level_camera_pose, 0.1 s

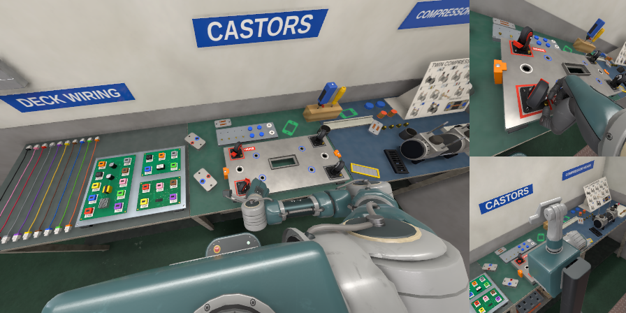R 66 673 213, -14 98 15, 47 -7 88, 8, tips 17 30 106, 18 63 108, 7 43 73, -10 40 65, -22 39 59. Base. Head -10 60. Camera 718, 0 87 50, 100 0 0
R517668303486598515547493588008t500500500i500500500m500500500r500500500l500500500 B500500500 E500500

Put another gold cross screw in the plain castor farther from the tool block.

Rr500500501 E501500
